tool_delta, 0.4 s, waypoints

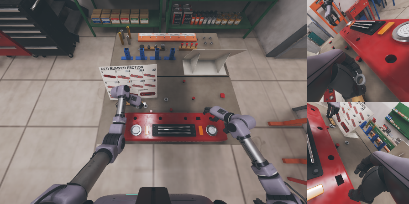R 391 731 176, -1 100 2, -58 -2 82, 41, tips 15 19 125, 23 74 126, 5 74 125, -11 40 66, -27 37 60. L -130 813 276, 2 100 0, -98 2 18, 28, tips 15 -25 125, 22 -68 126, 5 -68 125, -11 -41 62, -27 -38 57. Base. Head 0 69. Camera 875, 0 93 36, 100 0 0

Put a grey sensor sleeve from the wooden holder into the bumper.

R501500501500499500501t500500500i500500500m500500500r500501500l500500499 L500498456500500500485t500497500i500501500m500502500r500501501l500500500 B500500500
